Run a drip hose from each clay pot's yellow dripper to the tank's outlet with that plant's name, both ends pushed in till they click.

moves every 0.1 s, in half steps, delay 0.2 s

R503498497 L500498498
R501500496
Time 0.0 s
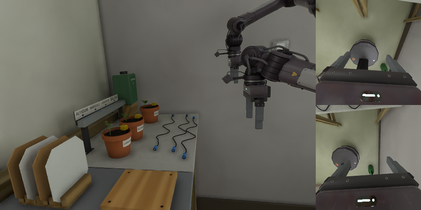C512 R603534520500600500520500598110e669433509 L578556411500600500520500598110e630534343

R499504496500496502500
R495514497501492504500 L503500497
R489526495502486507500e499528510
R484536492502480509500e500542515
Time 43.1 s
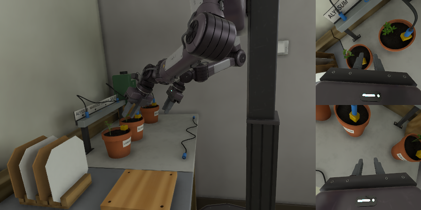C512 R507565508449585510475474593032e613502541 L467555456445582516571536560029e532487368

R546514539513486474500 L563518479475522485500
R545514540513484474500 L559518478475520485500
R545514542513484474500 L558518476475520485500
R547514543512484476500 L558518474474522487500
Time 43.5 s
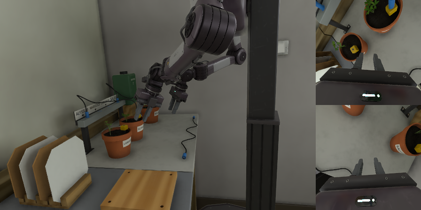C512 R517568517465593514458471586032e615499546 L480559451457590508584537540029e531485365

R547512543512484476500 L559520472474522487500
R547510543513484474500 L557520471475522485500
R547508543511486474500 L555518469475522485500
R548508545511486474500 L556516467475520485500
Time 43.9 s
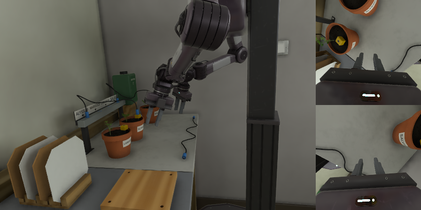C512 R527571527481596520443473577032e618497548 L493564445467594496593533518029e528482364

R550504546511484474500 L556516465475522485500
R550500548511484474500 L557514463477522486500
R550498548510484476500 L555514460477522486500
R551500550511482474500 L555514460475522485500
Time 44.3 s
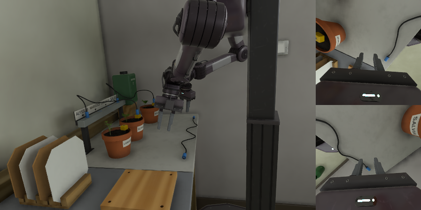C512 R537572537498596526429480568032e621495549 L505567437475595483597524496029e526481363

R550502548511482474500 L553516462474522487500
R544506544509484473500 L548520465476522488500
R538518537508484475500 L539530467476522488500
R530528528508484477500 L534538473476520488500
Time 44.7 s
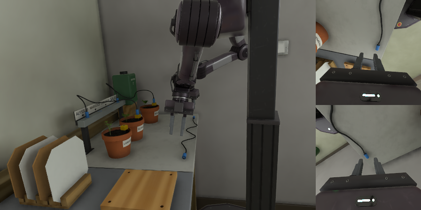C512 R548573548513593534418490556032e623493551 L516571429481593469596512476029e524482364

R520530518506488483500 L521536483482516491500
R509524506503492488500 L510528492489510495500
R504514501 L503516497495504497500
hold
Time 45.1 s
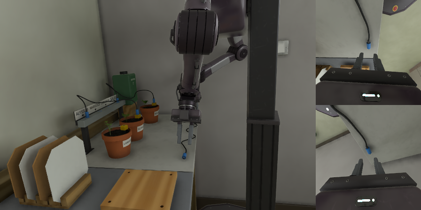C512 R552579552522589540412500548032e620494553 L520579425482589459593501463029e524486369

hold
hold
hold
hold
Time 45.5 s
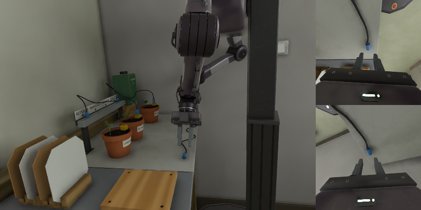C512 R552580552522589540412500548032e619494553 L520580425483589458593500463029e525487369

R498498500
R499498498
L502500499
hold
hold
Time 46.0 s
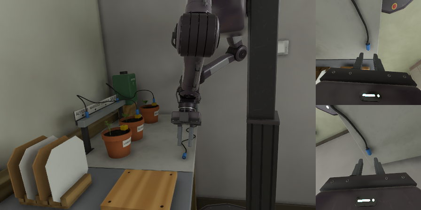C512 R552580552522589540412500548032e619494553 L520580425483589458593500463029e525487369

L500500500
R502510500 L500510500
R502528500 L500528500
R502540500 L500540500
R502540500 L500540500
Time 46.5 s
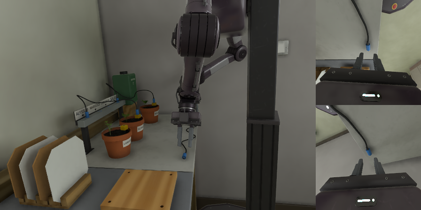C512 R552581552522589540412500548032e618495553 L520582425483589458593500463029e525488370

R500532500 L500532500
R500522498 L502522499
R500512498 L504512499
hold
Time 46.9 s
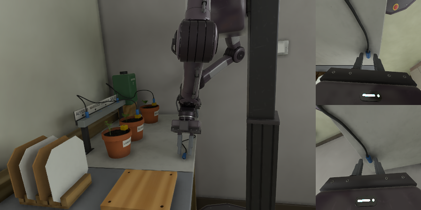C512 R552589552522589540412500548032e615496552 L520590425483589458593500463029e525491373

hold
R502502499500500500468 L502502500500500500471
hold
hold
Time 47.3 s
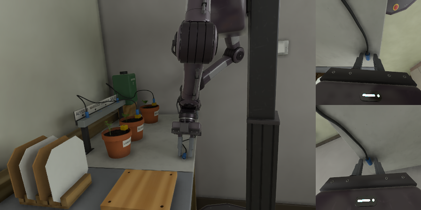C512 R551590552522589540412500548032e615496552 L520590425483589458593500463029e525491373

hold
R504502501
hold
hold
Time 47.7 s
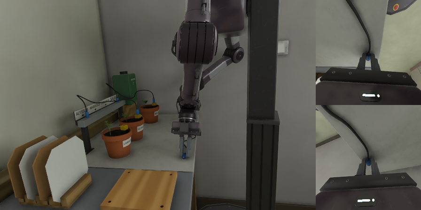C512 R551590552522589540412500548014e615496552 L520590425483589458593500463014e525491373

hold
R502488500500502502500 L502490499504500501500
R500472500500506506500 L500474500508496502500
R487450493501510513500 L495454505516492504500
R470436482499512518500 L489444510521488507500
R447432472498516524500 L481450518525484508500
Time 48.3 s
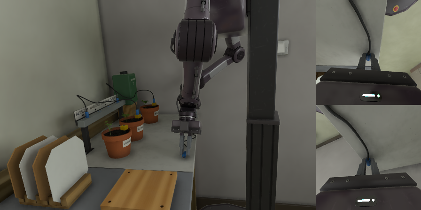C512 R551586552520590539414497551014e618495553 L520586425483591461594503465014e525487369

R428436465497518528500 L474462522529482509500
R415446460496518530500 L469476525529482509500
R409454458496518532500 L464484526528482511500
R408458458494518532500 L462484527528482511500
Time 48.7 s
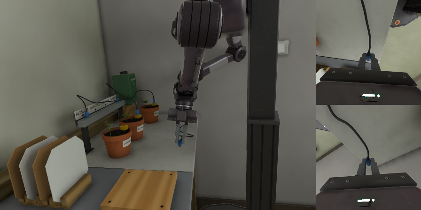C512 R538572546507593536423482561014e615496553 L515576429481596478597514478014e526480362

R408458458492516531500 L462484527531484510500
R411456459492516531500 L465482524531484510500e514482485
R414454464492516533500 L465478524528482511500
R416456466490514532500 L463476524529482509500
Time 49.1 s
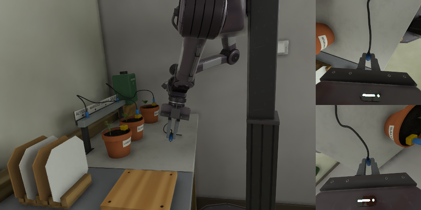C512 R517563536489594532437469572014e604499553 L506573436475597496597524496014e527476359

R417458469490514532500 L461474523529484509500
R418458473490514532500 L461472523531484510500
R420460473490514532500 L460472521531482510500
R422466474488514532500 L460474519531482510500
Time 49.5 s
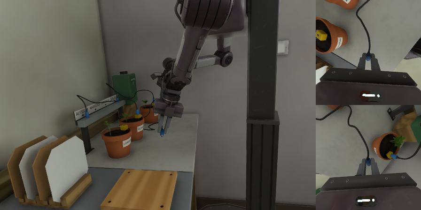C512 R498553529470591527455461580014e595501553 L497568441468594513594530515014e528471356

R422470476488512532500 L460472519529484509500
R423474478488512532500e464508480 L458472518529484509500
R422476480488512532500 L457472516531484508500
R422478480486512531500 L458472512531484508500
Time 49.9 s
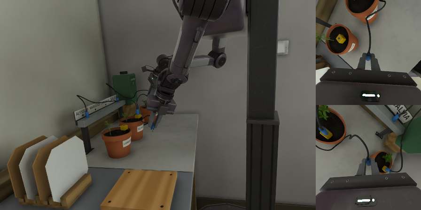C512 R480546523451584524474460588014e586502550 L488562445459586529589531534014e527467354

R420480482483512533500 L458470512531484508500
R421482486483512533500 L459468508531484508500
R422480488482510530500 L460464504531484508500
R420478492480508530500 L461462500529484507500
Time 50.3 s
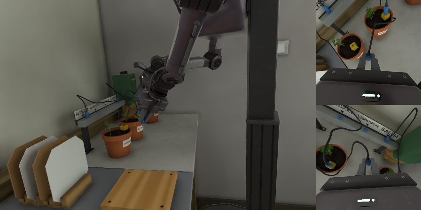C512 R459541519433571520493467594014e578504543 L476555448448573544581524554014e526464352

R419480494480508530500 L461462498532484506500
R422486497479508528500 L462468494532484506500
R428494500477508527500 L465478493532486506500
R438512501477506525500 L466498497530486505500
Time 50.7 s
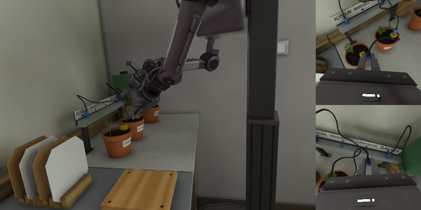C512 R443538517421559515504480598014e571504535 L468548447441561552573515566014e527462351

R452528502480504522500 L473518501528486505500
R472530503486502515500 L484524504520490503500
R489524503492502508500 L494520507510496501500
R500514502 L499510504
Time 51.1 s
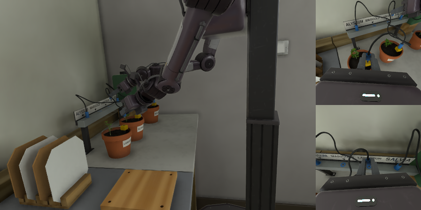C512 R429541517412547511511497599014e565504529 L461549447433547557566502575014e533470354

hold
L504500499500500500500
R504500501
hold
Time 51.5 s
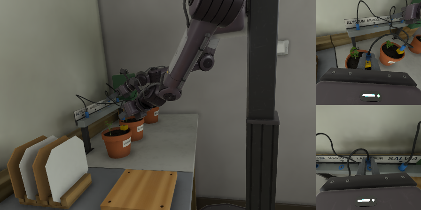C512 R429544517411545510511500599014e565503528 L460551447432545558565500576014e533471355

hold
R503498503 L503498503
R505498503
hold
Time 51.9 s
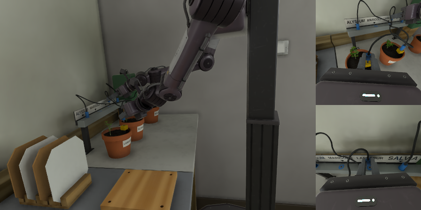C512 R429544517411545510511499599014e565503529 L460552447432545558565500576014e533472355

hold
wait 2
R502506500 L502506500
R501514502498500501500 L501516502
R501514502 L501516502
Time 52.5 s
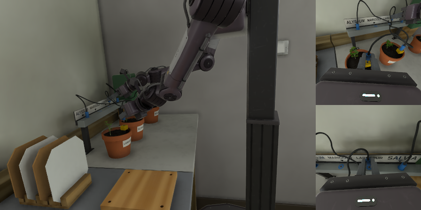C512 R429544518412545510511499599014e565504529 L460552447432545558565500576014e533472355

R502512500 L501512502
R502510500 L502510500
R504510501 L502510500
R505510503 L504510499
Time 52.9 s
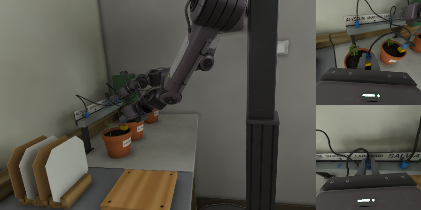C512 R429548518411545510511501599014e564503528 L460555448432545558565500576014e534475357

R505518503 L505516497
R507528504 L505522495
R511538505 L508528494
R513548505 L508534492
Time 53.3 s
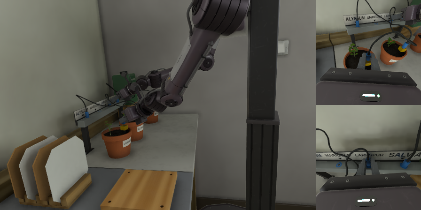C512 R429548518410543510511501599014e564503527 L460556448431543559565500576014e535476358

R515554506501500490500 L508538492
R513554505 L508538492
R513554505
hold
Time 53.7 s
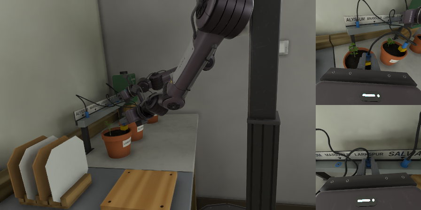C512 R429549518408539510511501599014e563503527 L460557447430540560565500576014e536478359

hold
R513556505 L509540490
R515560506
R517562506 L509542488
R519564507
